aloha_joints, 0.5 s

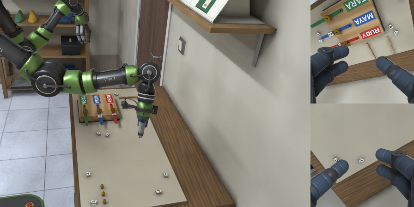R joints 13 44 61 -25 -108 -92, 683 -371 292, 5 27 -96, 33 91 27, 35, tips 0 -27 145, 12 26 147, -12 26 147. L joints 17 16 124 -12 -105 -140, 532 344 389, 18 -23 -96, 53 84 -11, 35, tips 0 27 145, 12 -25 147, -12 -26 146. Torso joints 839. Base. Camera 421 -1261 957, 28 82 -51, 96 -27 10
[0.302, 0.286, 2.166, -0.214, -1.832, -2.443, 0.28, 0.000, 0.027, 0.145, 0.012, -0.025, 0.147, -0.012, -0.026, 0.146, 0.233, 0.770, 1.057, -0.444, -1.884, -1.603, 0.28, 0.000, -0.027, 0.145, 0.012, 0.026, 0.147, -0.012, 0.026, 0.147, 0.839, 0.000, 0.000, 0.000]

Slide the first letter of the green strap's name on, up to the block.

[0.295, 0.295, 2.143, -0.219, -1.824, -2.438, 0.28, 0.000, 0.026, 0.145, 0.012, -0.026, 0.147, -0.012, -0.026, 0.147, 0.232, 0.790, 1.010, -0.440, -1.864, -1.590, 0.28, 0.000, -0.027, 0.145, 0.012, 0.026, 0.147, -0.012, 0.025, 0.147, 0.839, 0.034, -0.006, 0.000]
